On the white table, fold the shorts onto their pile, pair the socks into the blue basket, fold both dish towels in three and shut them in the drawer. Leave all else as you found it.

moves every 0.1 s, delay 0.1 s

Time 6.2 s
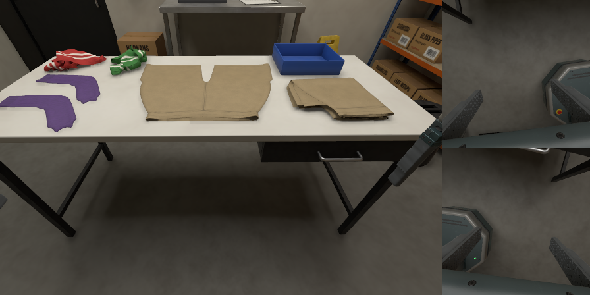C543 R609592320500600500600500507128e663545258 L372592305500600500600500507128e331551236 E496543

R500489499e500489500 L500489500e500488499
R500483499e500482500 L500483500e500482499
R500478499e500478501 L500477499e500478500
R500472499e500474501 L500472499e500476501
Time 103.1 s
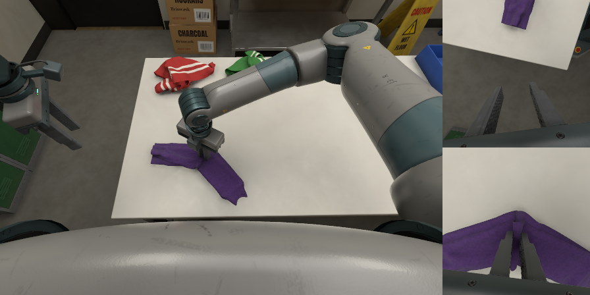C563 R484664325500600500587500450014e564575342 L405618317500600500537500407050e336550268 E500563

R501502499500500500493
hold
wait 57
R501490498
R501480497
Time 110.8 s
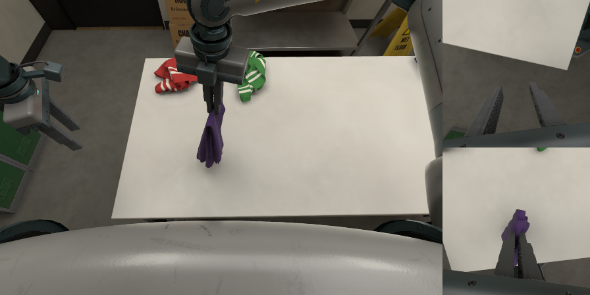C563 R495606332500600500597500475007e580536343 L405619317500600500537500407050e336550268 E500563

R537474535500487500500
R536475534500488500500
R531478529500490500500
R524483522500492499500
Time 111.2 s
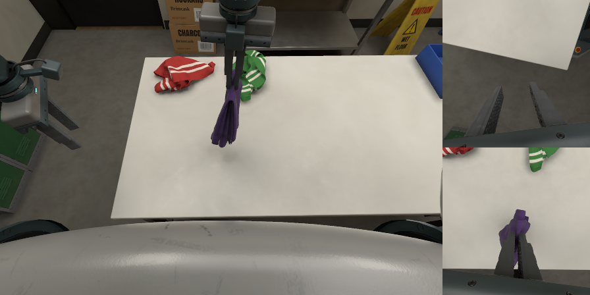C563 R507596343500600500599500489007e592532339 L405618317500600500537500407050e336550268 E500563

R515490513
R508495506
hold
hold
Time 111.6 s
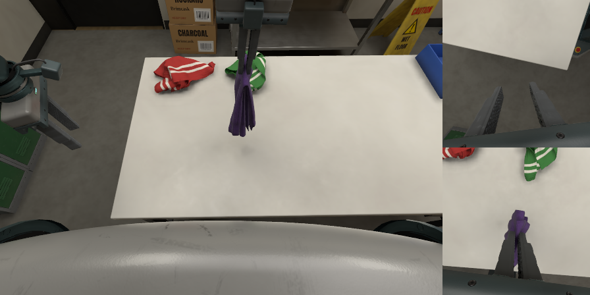C563 R512592349500600499600500496007e596531337 L404618317500600500537500407050e335550267 E500563

hold
hold
hold
hold
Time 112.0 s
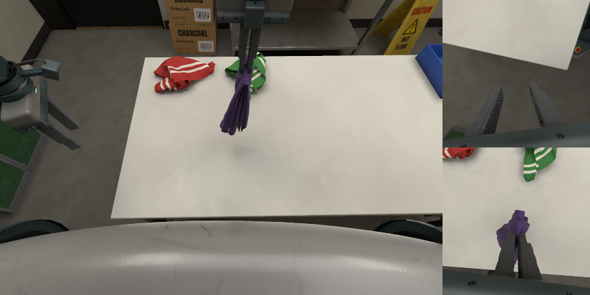C563 R513592350501600500600499496007e597531337 L404618317500600500537500407050e335550268 E500563

hold
hold
hold
hold
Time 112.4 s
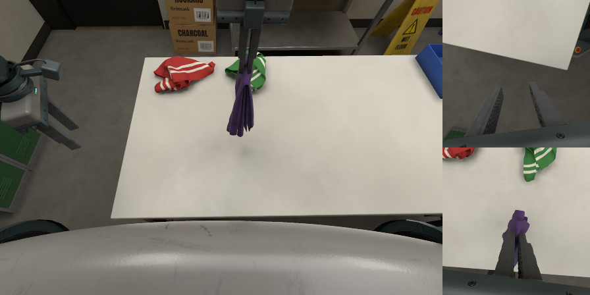C563 R513592350501600500600499496007e596531337 L404618317500600500537500407050e335550268 E500563

hold
hold
hold
hold
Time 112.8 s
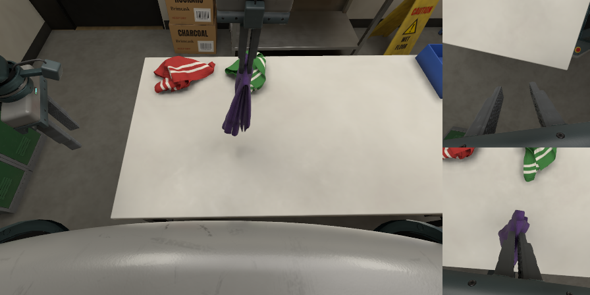C563 R513592350501600500600499496007e596531337 L404618317500600500537500407050e335550268 E500563

hold
hold
hold
hold
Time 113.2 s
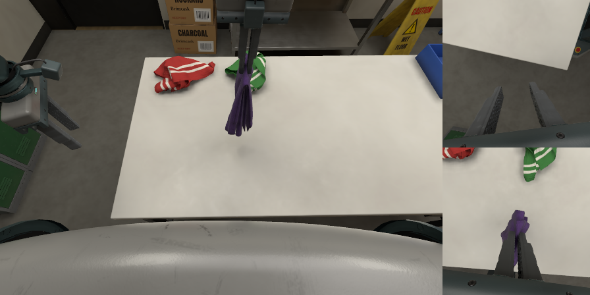C563 R513592350501600500600499496007e596531337 L404618317500600500537500407050e335550268 E500563

hold
hold
hold
hold
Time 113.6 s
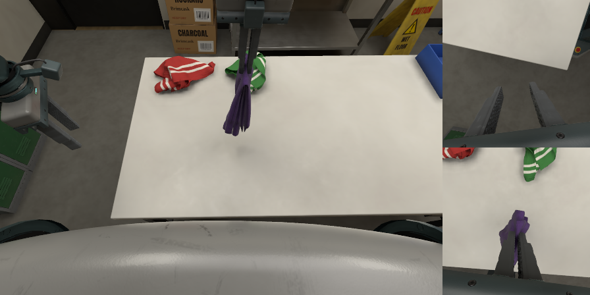C563 R513592350501600500600499496007e596531337 L404618317500600500537500407050e335550268 E500563

hold
hold
hold
hold
B500499500
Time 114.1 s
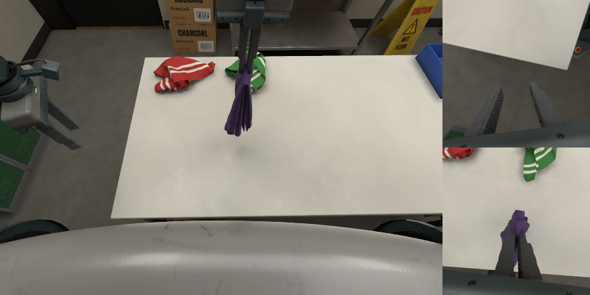C563 R513592350501600500600499496007e596531337 L404618317500600500537500407050e335550268 E500563

B500496500
B500491500
B500485501
R503499499500499501500 B501480501
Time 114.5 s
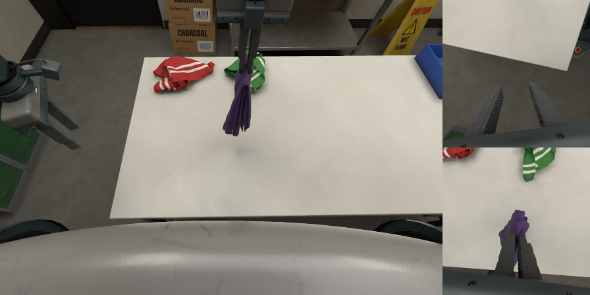C563 R513592350501600500600499496007e597531337 L405618317500600500537500407050e336550268 E500563

B501474501
B501469501
B501464501
R501499498 B501460501
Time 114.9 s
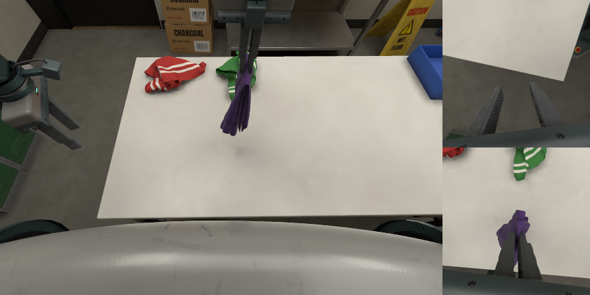C563 R513592350500600500600500497007e598531337 L405618317500600500537500407050e336550268 E500563

B501455502
B501451502
B501447502
L502499499 B502443501
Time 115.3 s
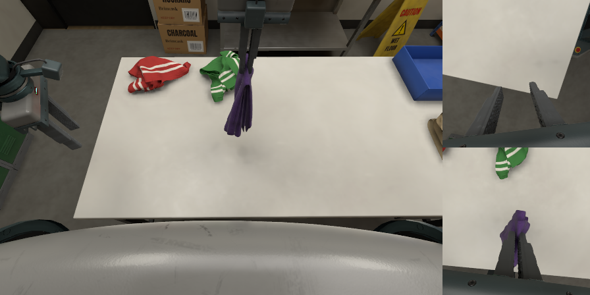C563 R513592349500600500600500497007e598531337 L405618317500600500537500407050e336550268 E500563

B502439502
B502437502
B502434502
B502431502
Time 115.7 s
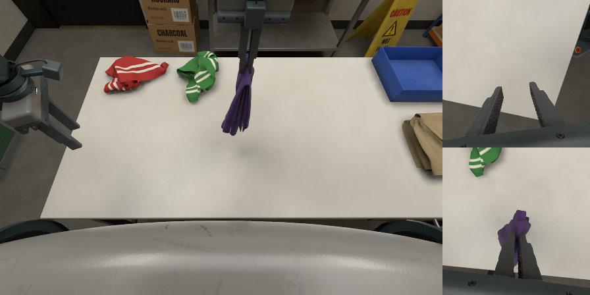C563 R513592349500600500600500497007e597531337 L405618317500600500537500407050e336550268 E500563

B502429503
B502428503
B502427502
B502426502
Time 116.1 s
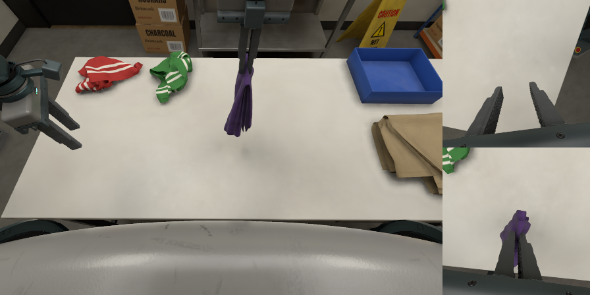C563 R513592349500600500600500497007e597531337 L405618317500600500537500407050e336550268 E500563

B502426502
B502425503
B502426503
B502427503
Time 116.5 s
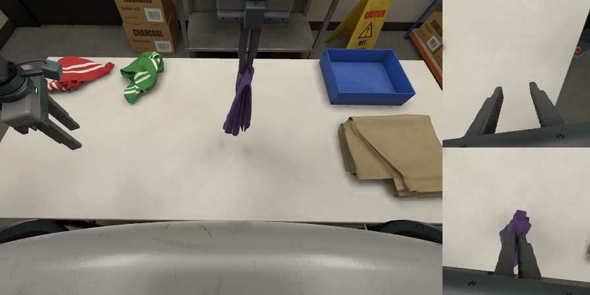C563 R513592349500600500600500497007e597531337 L405618317500600500537500407050e336550268 E500563

B501428502
B502429502
B502431502
B502434502
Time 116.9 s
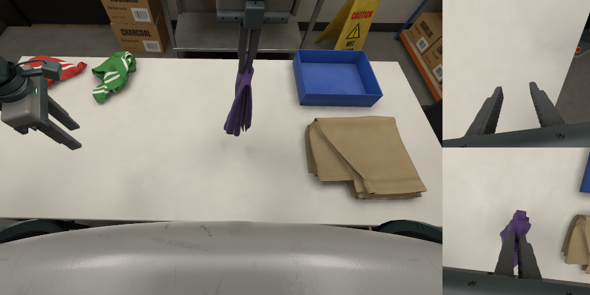C563 R513592349500600500600500497007e596531337 L404618317500600500537500407050e335550268 E500563

B502437502
B502440502
B501443502
B501447502
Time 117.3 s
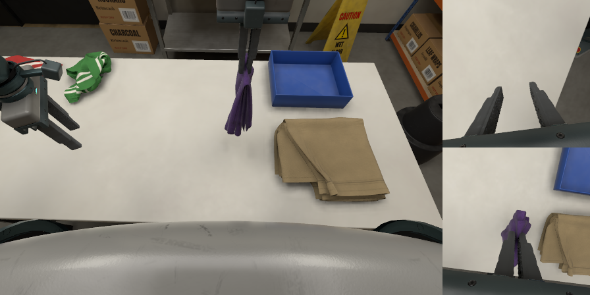C563 R513592350500600500600500497007e599531337 L404618317500600500537500407050e338550267 E500563

B501451502
B501455502
B501459501
B501464501
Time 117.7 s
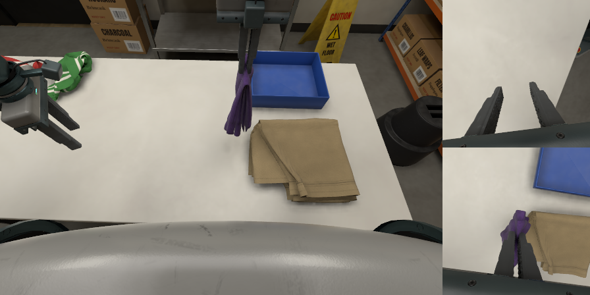C563 R513592349500600500600500497007e596531337 L404618317500600500537500407050e335550268 E500563

B501470501
B501475501
B501480501
B500485501
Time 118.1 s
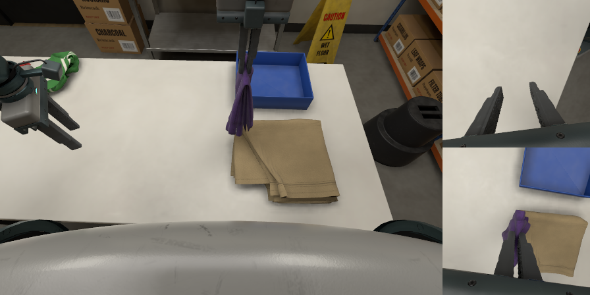C563 R513592349500600500600500497007e596531337 L404618317500600500537500407050e335550268 E500563

B500490500
hold
hold
hold
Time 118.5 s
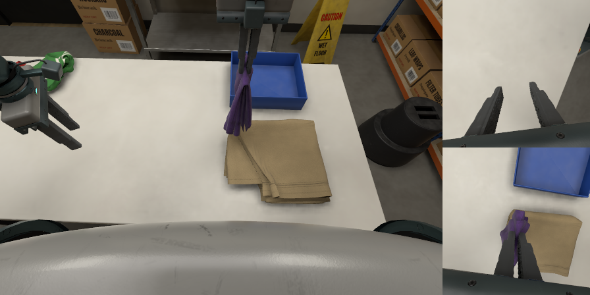C563 R513592349500600500600500497007e596531337 L404618317500600500537500407050e335550268 E500563

hold
hold
hold
hold
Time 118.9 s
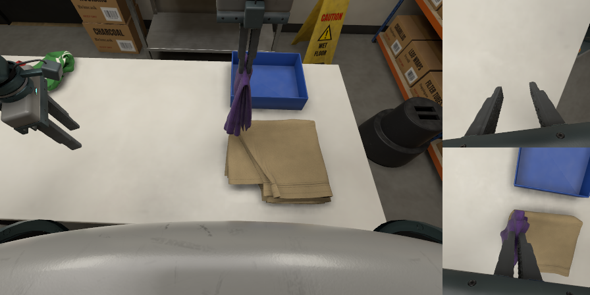C563 R513592349500600500600500497007e597531337 L405618317500600500537500407050e336550268 E500563

hold
hold
hold
hold
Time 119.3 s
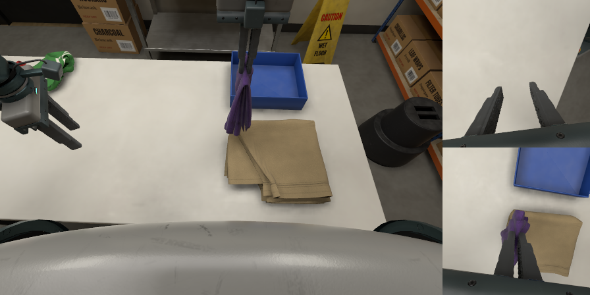C563 R513592349500600500600500497007e597531337 L405618317500600500537500407050e335550268 E500563

hold
hold
hold
hold
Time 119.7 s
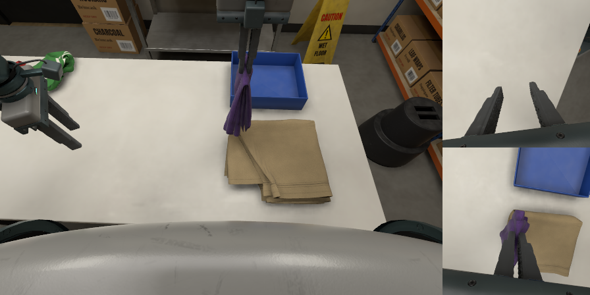C563 R513592349500600500600500497007e597531337 L405618317500600500537500407050e335550268 E500563

hold
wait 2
R502499508
R504500518501500500500
R507500532502500500500
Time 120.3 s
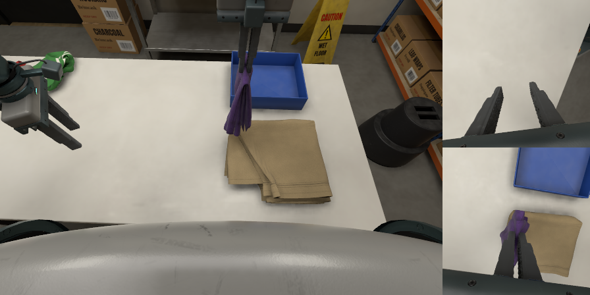C563 R513592350500600500600500497007e597531337 L405618317500600500537500407050e335550268 E500563

R509500542503500500500
R510500549503500500500
R510500551503500500500
R510500551503500500500
